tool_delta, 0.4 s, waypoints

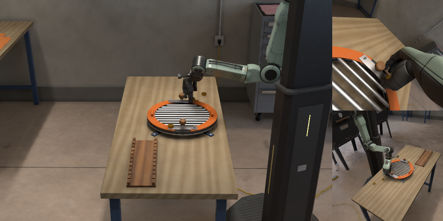R 117 1072 2269, 1 100 0, -19 0 98, 34, tips 19 28 149, 30 81 150, 8 80 150, -13 49 80. Base. Camera 1140, 0 45 89, 100 0 0

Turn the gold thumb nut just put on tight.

R471470500500500500495t501505499i500500500m500500500r500500500 B500500500
